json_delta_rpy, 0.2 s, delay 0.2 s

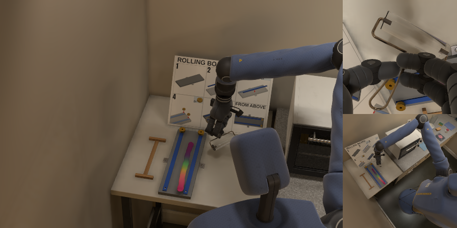R 822 -51 95, 9 3 -100, -76 65 -5, 0, tips 0 -12 159, 15 5 158, -15 10 162. Base. Camera -790 327 1527, 77 -9 -63, -12 -99 0

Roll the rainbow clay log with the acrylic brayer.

{"arm": {"position": {"x": -1.8, "y": -25.5, "z": -0.5}, "rotation": {"roll": -0.3, "pitch": 0.6, "yaw": 10.1}}}
